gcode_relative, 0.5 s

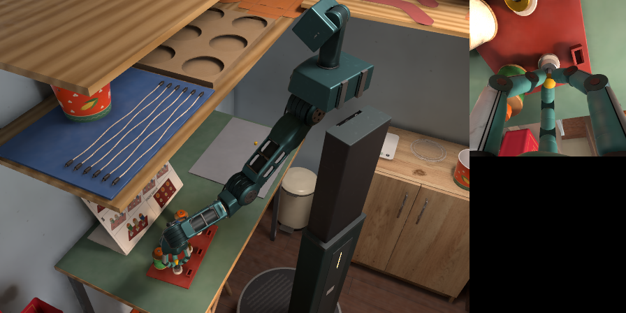R 184 491 948, 1 0 -100, -94 35 0, 9, tips 0 -11 151, 12 7 151, -11 7 151. Base. Camera -610 916 2223, 56 -50 -66, -66 -75 1

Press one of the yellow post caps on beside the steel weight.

G91 G1 X-0.2 Y0.1 Z9.6 A0.0 B0.0 C0.0 S0.0
